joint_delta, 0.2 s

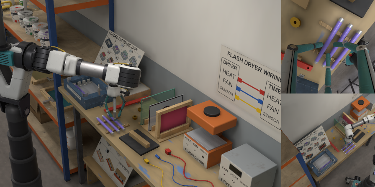R joints 55 85 -79 113 -103 69 66, 346 -394 56, 0 -1 -100, -82 58 0, 34, tips 0 -23 200, 20 12 199, -20 12 199. Torso joints 474. Base. Camera -1400 -1221 1331, 81 31 -50, 37 -93 1

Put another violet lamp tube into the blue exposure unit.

R483486489485483475505501t500501500i500500500m500500500 B500500500
